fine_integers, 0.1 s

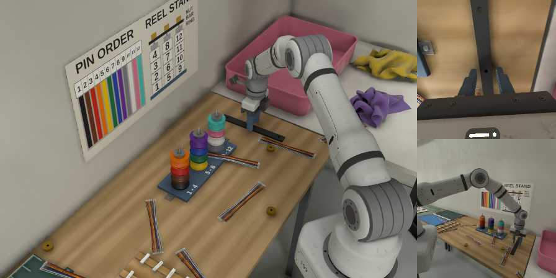R 3 -673 804, 0 1 -100, -78 -62 0, 36. Base. Camera 627 495 1896, -27 -70 -66, -93 36 1
271,-67270,80447,-28237,13640,47,3594,0,0,0

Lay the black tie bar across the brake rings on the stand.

340,-67256,79336,-28250,13662,53,3594,-3,-1,-1
